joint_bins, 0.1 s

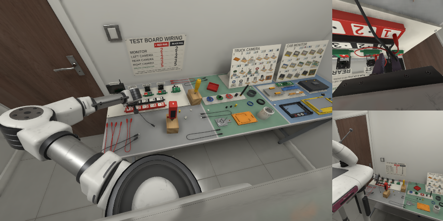R joints -59 100 114 112 -44 -64 -101, 815 134 75, 58 32 -75, -48 88 0, 19. Torso joints 671. Base. Head -11 52. Camera 243 -15 655, 60 -12 -79, -20 -98 0

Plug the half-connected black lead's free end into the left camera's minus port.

125 136 120 133 115 125 132 51 128 128 128 128 128 128
